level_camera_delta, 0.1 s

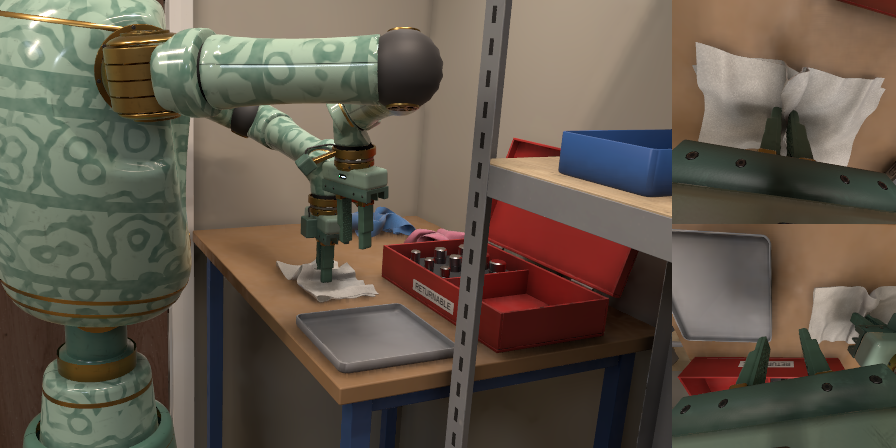R 46 318 1151, 7 100 5, -63 0 78, 38. L -2 435 1305, 1 100 0, 40 0 -92, 8. Base. Camera 449, 1 25 97, 100 -5 0

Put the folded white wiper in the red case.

R501500500 L500504500500500500498 B500500500
